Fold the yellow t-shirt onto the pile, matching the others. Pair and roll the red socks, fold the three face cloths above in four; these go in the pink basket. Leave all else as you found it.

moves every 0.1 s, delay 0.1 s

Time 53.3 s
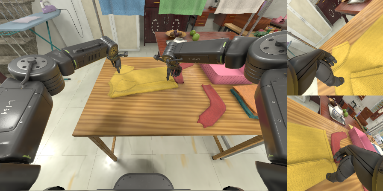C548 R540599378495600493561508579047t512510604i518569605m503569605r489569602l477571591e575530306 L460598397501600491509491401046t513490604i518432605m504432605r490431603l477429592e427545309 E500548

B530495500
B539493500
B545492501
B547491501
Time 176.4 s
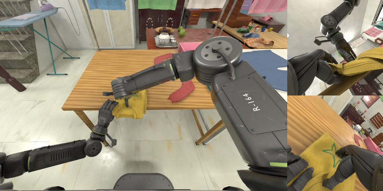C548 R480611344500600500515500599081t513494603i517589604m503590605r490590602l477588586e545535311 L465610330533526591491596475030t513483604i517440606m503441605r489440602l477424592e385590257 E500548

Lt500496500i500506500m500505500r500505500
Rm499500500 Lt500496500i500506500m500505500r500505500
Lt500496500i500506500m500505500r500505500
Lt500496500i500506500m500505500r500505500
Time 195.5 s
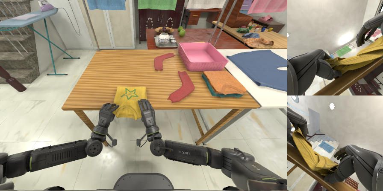C548 R496611331466525591491403524056t513504605i517573605m503574605r490574602l477573592e586613268 L465611331533526591491596475002t513472605i519457606m501458607r489461603l476446591e385591258 E500548

Rt500504500i500495500m500495500r500495500l500499499
Rt500504500i500495500m500495500r500495500l499502498
Rt500504500i500495500m500495500r500495500l499503498
Rt500504500i500495500m500495500r500495500l499506498
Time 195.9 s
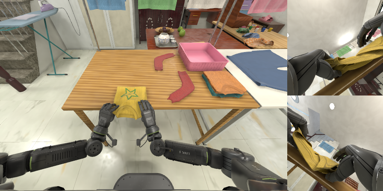C548 R496611331466525591491403524045t513510605i517566605m503567605r490567602l477569593e586613268 L465611331533526591491596475002t513472605i519457606m501458607r489461603l476446591e385591258 E500548

Rt500504500i500495500m500495500r500495500l500506499
Rt500504500i500495500m500495500r500495500
Rt500505500i500495500m500495500r500496500
Rt500505500i500495500m500495500r500496500
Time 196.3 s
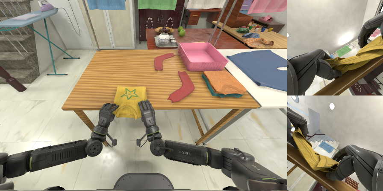C548 R496611331466525591491403524034t513514605i517560605m503561605r490560602l477575591e586613268 L465611331533526591491596475002t513472605i519457606m501458607r489461603l476446591e385591258 E500548

Rt500505500i500495500m500495500r500496500
Rt499505500i500495500m500495500r500496500
Rt499505500i500495500m500495500r500496500
Rt500505500i500495500m500495500r500496500
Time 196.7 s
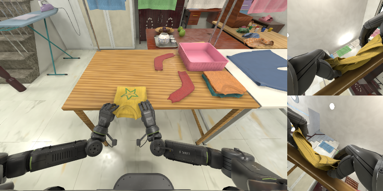C548 R496611331466525591491403524022t513520605i517554605m503555605r490556602l477575591e586613268 L465611331533526591491596475002t513472605i519457606m501458607r489461603l476446591e385591258 E500548

Rt500505500i500495500m500495500r500496500
Rt500505500i500495500m500495500r500496500
Rt500505500i500495500m500495500r500496500
Rt500505500i500494500m500495500r500496500
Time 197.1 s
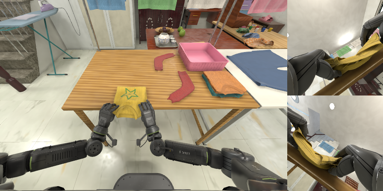C548 R496611331466525591491403524011t513525605i517548606m503549605r490551602l477575591e586613268 L465611331533526591491596475002t513472605i519457606m501458607r489461603l476446591e385591258 E500548

Rt500506500i500494500m500494500r500496500
Rt500507500i500493499m500494500r500496500
Rt500508499i500492498m500493499r500496500
Rt500504499m500492499r500496500
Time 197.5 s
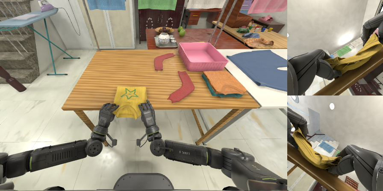C548 R496611331466525591491403524006t513526606i518545606m503545607r490546602l477575591e586613268 L465611331533526591491596475002t513472605i519457606m501458607r489461603l476446591e385591258 E500548

Rt501518494i499490496m501494497r500493500l500498500
Rt503530489i498485494m501492495l500498501
Rt504538483i498482492m502490494l500498501
hold
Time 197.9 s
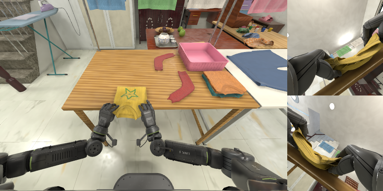C548 R496611331466525591491403524004t513526606i519542605m503543607r490540602l477574592e586613268 L465611331533526591491596475002t513472605i519457606m501458607r489461603l476446591e385591258 E500548

Rt503534484i497483492m501490494l500499500
Rt503532486i498484493l500501500
hold
Rt503533485i498483492
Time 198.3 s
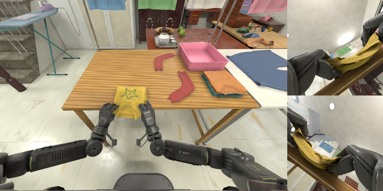C548 R496611331466525591491403524004t513527606i518543606m507544607r490539602l477572593e586613268 L465611331533526591491596475002t513472605i519457606m501458607r489461603l476446591e385591258 E500548

R501500500
Rt503534484i498482491
hold
Rt504534484m497489494
Rt504535483i498480491
Rm497488494
Rt504536482
Ri498480490
Rt504537481i498479490
hold
hold
hold
R501499500
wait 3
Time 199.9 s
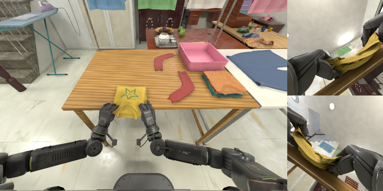C548 R496611332466525591491403524003t513528606i518543606m508544607r490539602l477574592e586613268 L465611331533526591491596475002t513472605i519457606m501458607r489461603l476446591e385591258 E500548

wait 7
R500494501499500499500 L500493500
R500487502498500499500 L500487502499500501500
R500477504497500499500 L500477504498500501500
R500470506496500499500 L501469506497500501500t502470487i497518492m503510495
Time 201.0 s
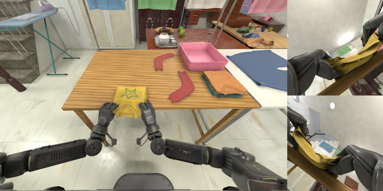C548 R496609332467527590491404525003t513528606i518543606m508544607r490539602l477574592e586613268 L464609331533527590491596475002t513473605i519457606m501458607r489461603l476446591e385591258 E500548

R500465508496500498500 L500464508497500501500t501479492i498514494m503508496
R500463509496500498500 L501462509496500501500t501479493i498513494
R500462511496500498500e500489517 L500462511496500502500m502508496
R500463512495500498500e499488520 L501462513495500502500
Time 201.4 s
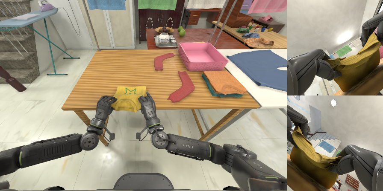C548 R496599335467531589489405529003t513528606i518543606m508544607r490539602l477574592e587611271 L464599334532531589490595471003t512474606i514458605m504459607r489461603l476446591e382586258 E500548

R500463515495500498500e499486522 L500462515495500502500
R500464516495500498500e498485523 L501463516495500502500
R501463517495500498500 L501463517495500502500
R501464518495500498500 L501464518495500502500
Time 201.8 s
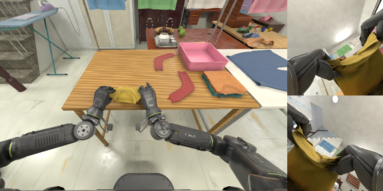C548 R496588340468537587487407534003t513528606i518543606m508544607r490539602l477574592e587607277 L464588339532537587488593465003t512475606i515458605m503459606r489461602l477446591e381581260 E500548

R500465519494500498500 L500465519495500502500
R500467521494500498500 L501466521495500502500
R500468523494500498500 L501468523495500502500
R501469525495500498500e496474526 L501469524494500502500
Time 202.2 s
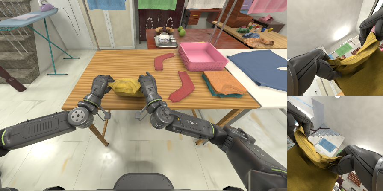C548 R496578346469543585485410540003t513528606i518543606m508544607r490539602l477574592e585602284 L464578345531542585485591460003t512475606i515459605m503459606r489461602l477446591e380576264 E500548

R501469525495500498500 L501469524494500502500
R501468523495500498500 L501468523495500502500t502476492i502512495
R500469519495500498500 L501469520496500502500t502477493i502511496
R500471516 L503470516497501501500e503469518
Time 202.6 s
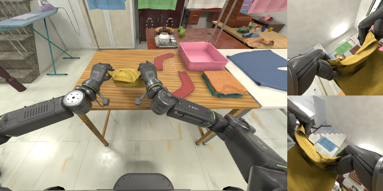C548 R496569354470548582483412545003t513528606i518543606m508544607r490539602l477574592e584594292 L464569353530548582484588455003t512475606i514459605m503459606r489461602l477446591e381571269 E500548

R500473513497500499500 L503472513497501501500e501446518
R501474511e497488510 L502474510e501425516
R501474510498500499500e498480513 L501474509498500500500t501474491i495511495m501508496e505413512
R501475508e498480512 L498474508498499501500t501470488i494513494m501509495e511410507
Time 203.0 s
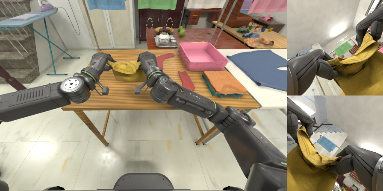C548 R496561358471551581482414548003t513528606i518543606m508544607r490539602l477574592e582588297 L466561357531551580482586452003t514475606i522459605m503459607r489461602l477446591e381558274 E500548

R501476507 L497475507t502467486i494514493m501510494e516412502
R501480505499500500500 L495478506t502465484i494517492m502511494e517426498
R501486503 L495484504499498501500t503463482i495520490e514450497
Lt504462481i496521489m501512493
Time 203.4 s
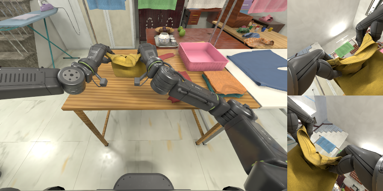C548 R496554361471553580482415549003t513528606i518543606m508544607r490539602l477574592e581582300 L465554360530552580482585451003t513474606i519458605m502459607r489461602l477446591e385532276 E500548

L498496500t504463482i496519490m503511494
Lt502470488i497515493m503509495
Lt501478492i498512495m501508496
hold
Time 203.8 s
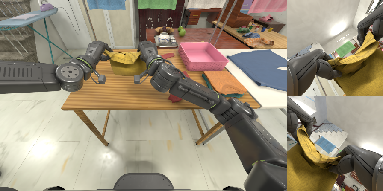C548 R496553361471553580482415550003t513528606i518543606m508544607r490539602l477574592e581580301 L464553360529553580482585450003t514474606i519458606m504459607r489461602l477446591e387526275 E500548

hold
hold
hold
hold
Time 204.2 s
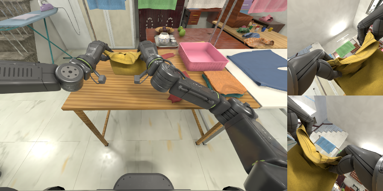C548 R496553361471553580482415550003t513528606i518543606m508544607r490539602l477574592e581580301 L464553360529553580482585450003t514475606i520459605m503459607r489461602l477446591e387525275 E500548

B500499500
B500495500
B500487500
B500479500
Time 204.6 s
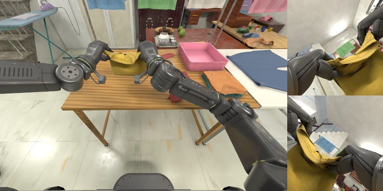C548 R496553361471553580482415550003t513528606i518543606m508544607r490539602l477574592e581580301 L465553360529553580483585450003t514475606i520459605m503459607r489461602l477446591e387525275 E500548

B500471500
B500464500
B500457500
B500451500
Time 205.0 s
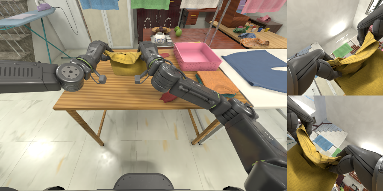C548 R496553361471553580482415550003t513528606i518543606m508544607r490539602l477574592e580581301 L465553360529553580482585450003t514475606i520459605m503459607r489461602l477446591e385525276 E500548

B500445500
B500439500
B500435500
B500432500
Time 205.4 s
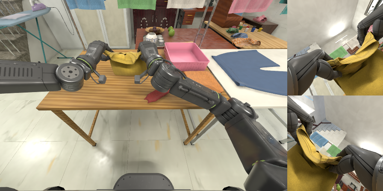C548 R496553361471553580482415550003t513528606i518543606m508544607r490539602l477574592e578580301 L465553360529553580482585450003t514475606i520459605m503459607r489461602l477446591e384525276 E500548

B500429500
B500426500
B500425500
B500425500
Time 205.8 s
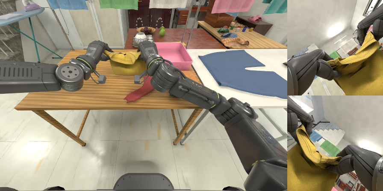C548 R496553361471553580482415550003t513528606i518543606m508544607r490539602l477574592e577580301 L464553360529553580482585450003t514475606i520459605m503459607r489461602l477446591e383525275 E500548

B500425500
B500427500
B500429500
B500432500
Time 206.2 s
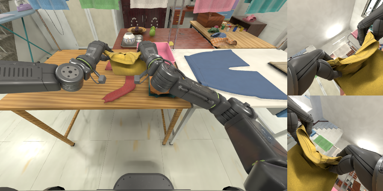C548 R496553361471553580482415550003t513528606i518543606m508544607r490539602l477574592e577580301 L464553360529553580482585450003t514475606i520459605m503459607r489461602l477446591e383525275 E500548

B500435500
B500440500
B500445500
B500451500
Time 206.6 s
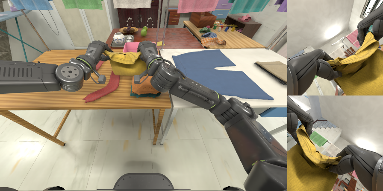C548 R496553361471553580482415550003t513528606i518543606m508544607r490539602l477574592e578580301 L464553360529553580482585450003t514475606i520459605m503459607r489461602l477446591e383525275 E500548

B500457500
B500464500
B500471500
B500479500
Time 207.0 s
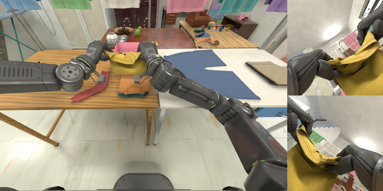C548 R495553361471553580482415550003t513528606i518543606m508544607r490539602l477574592e579580301 L464553360529553580482585450003t514475606i520459605m503459607r489461602l477446591e385525275 E500548

B500487500
hold
hold
hold
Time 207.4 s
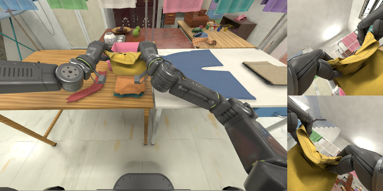C548 R496553361471553580482415550003t513528606i518543606m508544607r490539602l477574592e581580301 L464553360529553580482585450003t514475606i520459605m503459607r489461602l477446591e386525275 E500548

B500500500
hold
hold
hold
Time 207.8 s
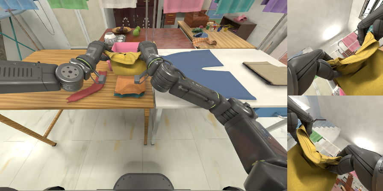C548 R496553361471553580482415550003t513528606i518543606m508544607r490539602l477574592e581580301 L464553360529553580482585450003t514475606i520459605m503459607r489461602l477446591e387525275 E500548

hold
R500500503 L500500503
R501502507 L500502507
R501504514 L500505514
R501507520 L500507520
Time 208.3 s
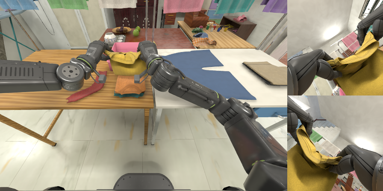C548 R496553362471553580482415550003t513528606i518543606m508544607r490539602l477574592e581581301 L464553362529553580482585450003t514475606i520459605m503459607r489461602l477446591e387526276 E500548

R500508523 L500508523
R500509524 L499509525
R500509524 L499509525
R501509524 L499510524
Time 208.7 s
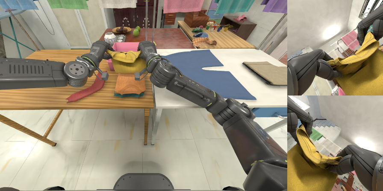C548 R495556369471553580482415550003t513528606i518543606m508544607r490539602l477574592e580581301 L464556369529553580482585450003t514475606i520459605m503459607r489461602l477446591e389527280 E500548

R501510524e495499502 L500510524
R501510524 L500510524
R501511525 L500511525
R501511526 L500511526
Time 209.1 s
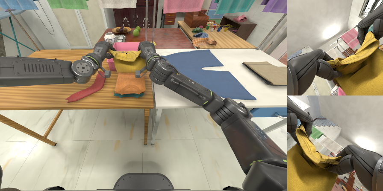C548 R495560377471553580482415550003t513528606i518543606m508544607r490539602l477574592e578582302 L464559377529553580482585450003t514475606i520459605m503459607r489461602l477446591e392529284 E500548

R501512528 L500512528
R501512528 L501512528
R501513526 L501513526t501475492
R501513522 L501513521t501472490i496513494
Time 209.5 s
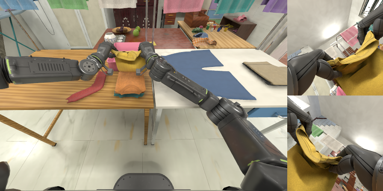C548 R495563386471553580482415550003t513528606i518543606m508544607r490539602l477574592e575582302 L464563386529553580482585450003t514475606i520459605m503459607r489461602l477446591e396532289 E500548

R501513512 L501513512t501474491i496512495
R501514501 L500513501t501477492i497511495
R501514488e504509495 L500514489e495514499
R500515479 L500514480
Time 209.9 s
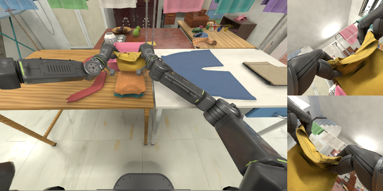C548 R495568390471553580482415550003t513528606i518543606m508544607r490539602l477574592e573584302 L464568389529553580482585450003t514475606i521458605m503459607r489461602l477446591e399536293 E500548

R500514475 L500515475
R500515475 L501515474
R501516476 L501515475
R501517477 L501516477
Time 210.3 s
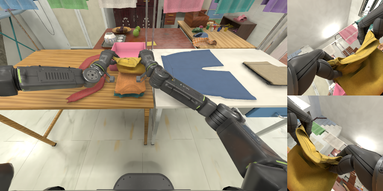C548 R495572383471553580482415549003t513528606i518543606m508544607r490539602l477574592e575588300 L464572383529553580482585450003t514475606i522459605m503459607r489461602l477446591e395539291 E500548

R501517478 L500517478e490514493
R501518478 L501518479e491518494
R500519479499500499500 L501519479e493518495
R500520480 L501520480499500501500e493514495
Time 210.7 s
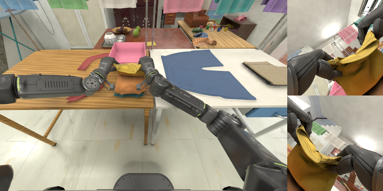C548 R495578377471553580482415550003t513528606i518543606m508544607r490539602l477574592e577593296 L464578376529553580483585450003t514475606i522459605m503459607r489461602l477446591e392543289 E500548

R501521482 L501521481
R501522482499500500500 L501522482
R501523483498500500500 L500522483499500501500
R500523484 L501523484
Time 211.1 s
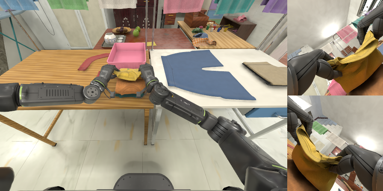C548 R495585371472554579481416550003t513528606i518543606m508544607r490539602l477574592e579597292 L464585371528554579482584449003t514475606i522459605m503459607r489461602l477446591e391548287 E500548

R500524486498500499500e504511490 L501524486498501501500
R501525487e503511491 L501525488e498519497
R501525489498500499500 L500526489498500500500
R501525491 L500525491498500500500
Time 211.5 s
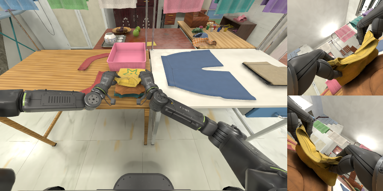C548 R495593367472555578481417552003t513528606i518543606m508544607r490539602l477574592e579601288 L464593367528555578481583448003t514475606i522459605m503459607r489461602l477446591e390551287 E500548

R500522493498500499500 L500521493
R500518495 L500517495499500501500
L501511496499500501500
R501506498 L501506498
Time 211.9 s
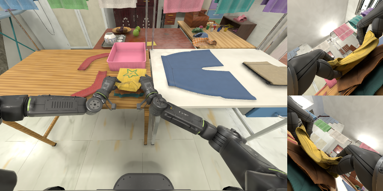C548 R495599365472557577480418553003t513528606i518543606m508544607r490539602l477574592e580604285 L464599365528557577481582447003t514475606i522459605m503459607r489461602l477446591e390556286 E500548

hold
Lt500474491i494512495
Lt501470489i494514494m502509495
Lt502468486i494516492m502510494
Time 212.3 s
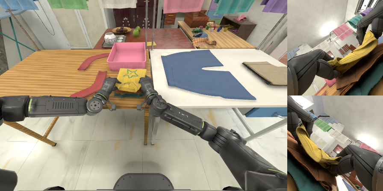C548 R496600365472557577480418553004t513528606i518543606m508544607r490539602l477574592e580605285 L464600364528557577481582446003t514474606i520458606m503459607r489461602l477446591e390557287 E500548

Lt503465484i497519491m500511494
Lt503463481i498520489m499512493
Lt504462480i497521489
hold
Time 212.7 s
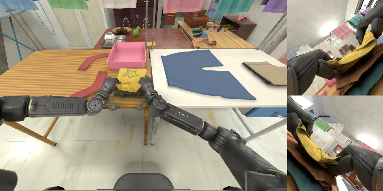C548 R496600365472557577480418553004t513528606i518543606m508544607r490539602l477574592e580605285 L464600364528557577481582446002t514473606i518457606m504459607r489461602l477446591e390557287 E500548

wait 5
R500499500t504537481i497480490 L500498500t503464481i497521489
R500497501499500500500t502525489i499490496m496495496r499506501l500497500 L501496501t502475489i499511495m500503496r499493501l500497501
R500495502t500504497i500508501m496508499r498517501l500495501 L501494502t500496497i500493500m499490500r499480502l500492501
R500493502t500489499i500517500m497516499r499523501l500492500 L501492502t499510499i500482500m499480500r499477501l501494500
